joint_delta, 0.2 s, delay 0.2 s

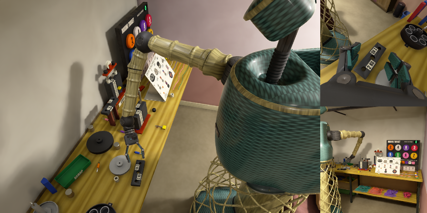R joints 99 38 26 100 11 -33 41, 606 -157 107, -19 74 -64, 97 25 0, 76. Torso joints 835. Base. Camera 407 550 1194, 3 -72 -69, -100 3 -7

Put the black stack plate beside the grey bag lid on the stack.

R350612656531704587344500 T498 B500500500
